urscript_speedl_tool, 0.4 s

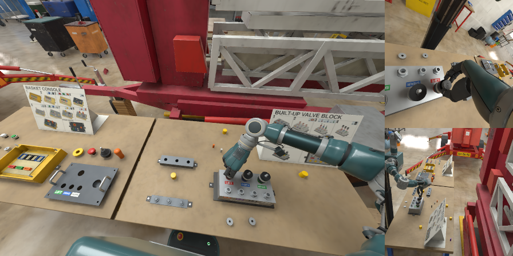R 175 552 227, 0 100 1, -71 1 -71, 23, tips 16 26 125, 24 65 126, 5 63 125, -10 41 56, -22 42 51. Base. Camera 698, 0 76 65, 100 0 0

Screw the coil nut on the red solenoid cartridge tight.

speedl(in_tool([0.003, -0.001, 0.001, -0.01, 0.00, -0.38]), a=5)
rq_move(169)
set_thumb([-0.002, -0.012, 0.001])
set_index([0.001, 0.014, 0.001])
set_middle([0.002, 0.018, 0.001])
set_ring([0.000, 0.000, 0.010])
set_little([0.002, -0.008, 0.008])
set_base([0.000, 0.000, 0.000])
